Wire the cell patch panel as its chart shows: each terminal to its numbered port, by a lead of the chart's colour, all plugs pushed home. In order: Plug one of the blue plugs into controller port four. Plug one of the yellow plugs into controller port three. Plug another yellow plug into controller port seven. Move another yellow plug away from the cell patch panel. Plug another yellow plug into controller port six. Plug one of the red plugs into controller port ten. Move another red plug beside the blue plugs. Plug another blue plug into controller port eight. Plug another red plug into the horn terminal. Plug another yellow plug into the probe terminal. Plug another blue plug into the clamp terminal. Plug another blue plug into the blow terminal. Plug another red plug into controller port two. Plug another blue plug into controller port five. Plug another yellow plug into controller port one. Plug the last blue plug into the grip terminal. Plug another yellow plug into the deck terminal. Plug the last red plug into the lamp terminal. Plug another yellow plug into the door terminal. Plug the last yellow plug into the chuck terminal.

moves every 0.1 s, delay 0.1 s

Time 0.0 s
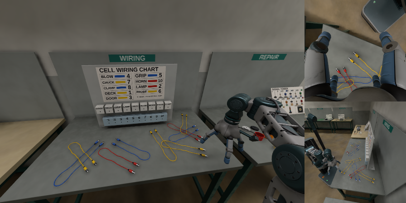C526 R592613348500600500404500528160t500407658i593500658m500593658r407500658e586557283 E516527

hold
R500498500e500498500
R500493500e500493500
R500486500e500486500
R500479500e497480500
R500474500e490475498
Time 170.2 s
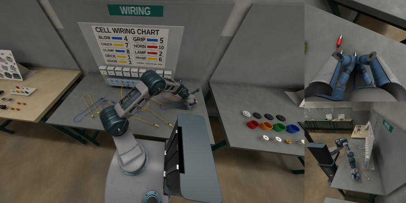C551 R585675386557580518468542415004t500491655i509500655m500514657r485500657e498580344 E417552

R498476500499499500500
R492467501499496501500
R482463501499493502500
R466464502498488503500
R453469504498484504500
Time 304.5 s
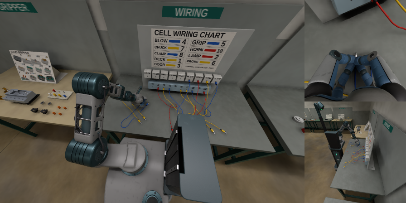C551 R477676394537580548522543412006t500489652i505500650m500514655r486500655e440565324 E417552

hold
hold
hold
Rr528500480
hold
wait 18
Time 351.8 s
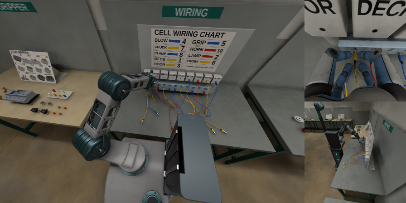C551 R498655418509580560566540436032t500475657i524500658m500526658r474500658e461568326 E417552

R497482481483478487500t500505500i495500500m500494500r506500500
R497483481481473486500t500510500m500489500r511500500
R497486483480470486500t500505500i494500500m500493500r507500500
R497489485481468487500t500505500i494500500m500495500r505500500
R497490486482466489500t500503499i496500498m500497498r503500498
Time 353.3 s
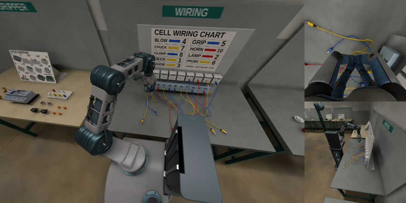C551 R493642394504600506553493585001t500490655i510500654m500510654r490500654e455562329 E417552

R498498490497461497500i486500491m500485491r514500491
R497499490497461497500t500508496i487500492m500486492r513500492
R497500490496462497500t500498501i501500501m500501501r499500501
R498501490496462496500t500503499i494500497m500494497r506500497e494501494
R498502491495462496500t500496502i504500502m500504502r496500502
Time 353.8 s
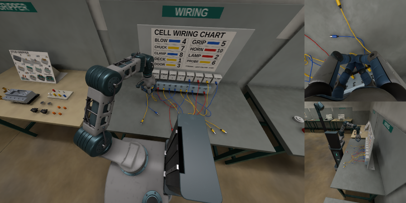C551 R492641388505600503486498599004t500488656i511500655m500511656r489500655e453561326 E417552

R497502491494461496500i503500502m500503502r497500502
R497503492493461495500i503500502r497500502
R497504492492462495500
R497505491490462496500
R498506492488462496500
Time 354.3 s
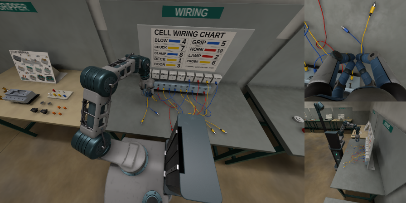C551 R491643384512599498426511566010t500485657i514500657m500514657r486500657e450560324 E417552

R498509493486463496500
R497511494484464496500
R497513494484468497500
R498514496485474498500
R499515497489482499500
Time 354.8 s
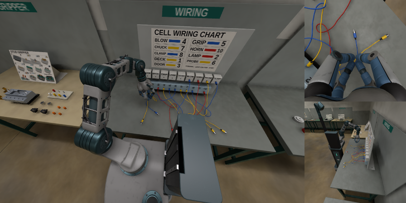C551 R490648380523596484403524506010t500485657i515500657m500514657r486500657e446561331 E417552

R499513499493488500500
R499508499496494500500
hold
R500501500
hold
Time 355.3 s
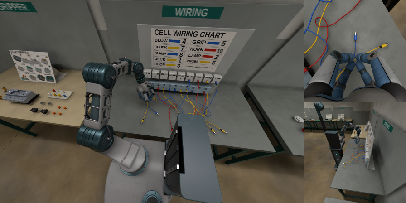C551 R490652379526594478404525489010t500485657i515500657m500514657r486500657e445563336 E417552

hold
R506502495498500498500
R513507490495500495500
R519515485493501492500
R522522481492501490500
R524527480491501490500e505519517
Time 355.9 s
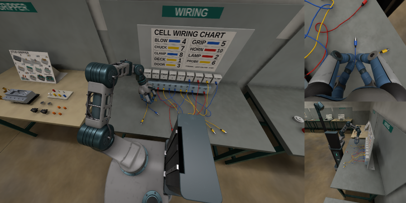C551 R495655375532591473405530488010t500485657i515500657m500514657r486500657e446565339 E417552

R523530481492501491500t500494500i506500500m500506500r494500500e506522516
R518531485493500492500t500492500i508500500m500508500r492500500
R513529489495500494500t500495500i505500500m500506500r495500500
R506522494t500495500i505500500m500506500r494500500
R502516498t500501500i499500500m500499500r501500500
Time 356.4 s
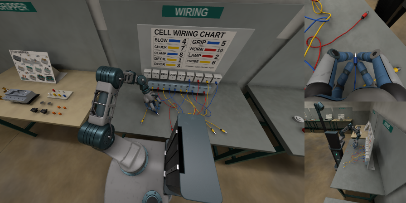C551 R505670366544581461410541484023t500478657i521500657m500521657r479500657e450574348 E417552

R500512499500500499500t500505498i493500497m500492497r507500497
R500509500t500503500i498500500m500498500r502500500
R500505501t500507497i488500495m500489495r511500495
Rt500513493i480500489m500480489r520500489
Rt500498501i504500502m500504502r497500502
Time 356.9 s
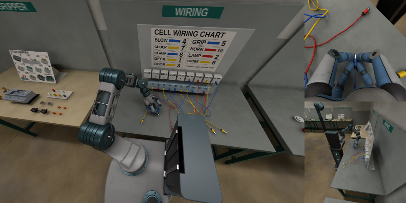C551 R506675366545580460411543484015t500482656i516500656m500517656r483500656e450578350 E417552

Rt500497504i504500505r495500503
R500501500r495500502
Rt500502501
Rt500502499i497500499m500499500r503500499
R499502500t500509495i486500492m500487494r514500494
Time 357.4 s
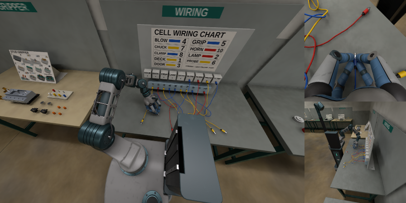C551 R506675366545580460411543484014t500484658i514500658m500517656r482500657e450578350 E417552

Rt500516491i475500484m500476487r526500486
Rt500519487i471500478m500469479r532500478
Rt500517489i474500480r531500479
hold
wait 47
R500497500
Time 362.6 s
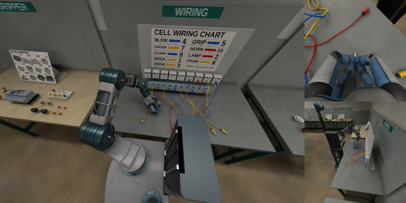C551 R506676366545580460411543484006t500490654i506500654m500515656r485500656e450578350 E417552

R500491500
R500483500
R500476500501501500500
R501470501507507500500
R502466502515513501500
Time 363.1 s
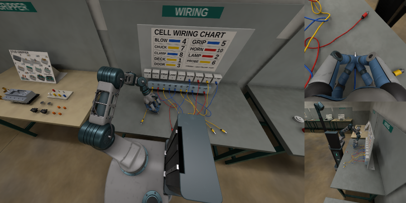C551 R506669366545580461411543485006t500490654i506500654m500515656r485500656e449574348 E417552

R503467504521520501500
R504470505523525502500
R505474507524529503500e507486468
R505476508523531503500e506489471
R505478507521533504500e508491477
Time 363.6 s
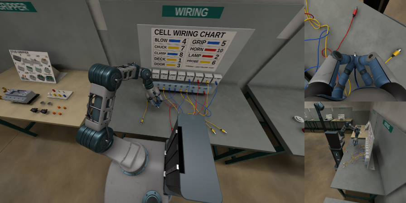C551 R507654369531592477413538533006t500490654i506500654m500515656r485500656e451563332 E417552

R505480509519534505500e510494483
R506483510517536506500
R506483510515537506500
R506484510512538505500
R506486511510539505500
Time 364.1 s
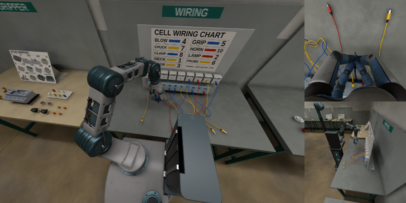C551 R509644374515599495451512586006t500490654i506500654m500515656r485500656e456560324 E417552

R505487511508539505500
R506488511507539505500
R506489512506539504500
R505489513505539503500
R505490513505539502500
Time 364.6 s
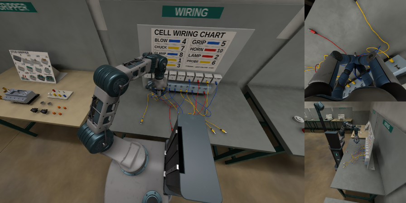C551 R512637380507600501519498598006t500490654i506500654m500515656r485500656e460560326 E417552

R505490513505540502500
R505491513506540502500e505504502
R505491513507539502500
R505492513508539502500
R506493514509539502500
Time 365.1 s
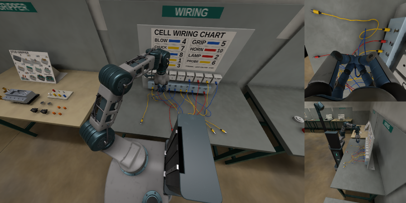C551 R514632387506600506578492562006t500490654i506500654m500515656r485500656e463562328 E417552

R505494514511539503500
R505494514513538504500
R505495514516537506500
R505496515517536507500
R505497515518535509500
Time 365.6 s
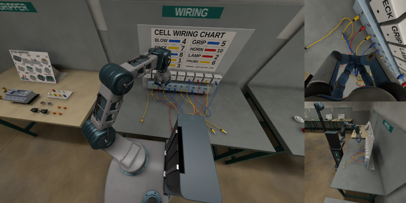C551 R517629395509597521600492495006t500490654i506500654m500515656r485500656e464560326 E417552

R505498515520533511500
R505501516521530513500
R505502517521528514500
R505504517520523514500
R504506517517518512500
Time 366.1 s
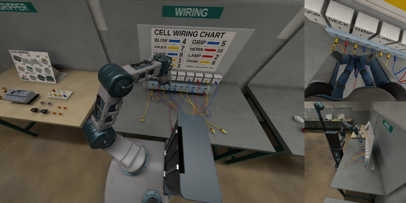C551 R519628404510587548580522444006t500490654i506500654m500515656r485500656e465558322 E417552

R504507514512513509500
R502507512508508506500
R502504507505504503500e504506500
R501502502502501501500
hold
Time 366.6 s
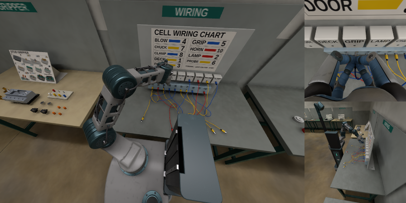C551 R521631411509578562561545435006t500490654i506500654m500515656r485500656e468560322 E417552

hold
hold
hold
hold
R499500506
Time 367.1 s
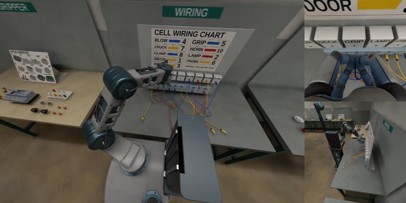C551 R521631411509578562562545435006t500490654i506500654m500515656r485500656e468560322 E417552

R499501511
R499501512
R501500509
R500499506
R501499505
